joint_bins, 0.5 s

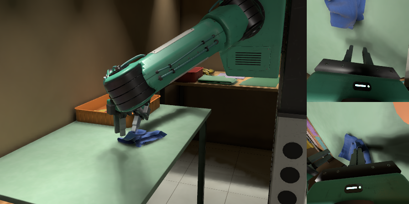R joints 64 24 -103 92 -96 29 -114, 508 74 37, -1 67 -74, -9 -74 -67, 2. L joints 52 49 -75 111 62 -85 -63, 495 231 86, -1 0 -100, -84 54 0, 31. Torso joints 743. Base. Camera -26 1189 489, 36 -90 -26, -93 -37 -1

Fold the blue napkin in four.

125 131 129 130 127 122 122 8 128 123 127 124 127 128 125 71 128 128 128 128
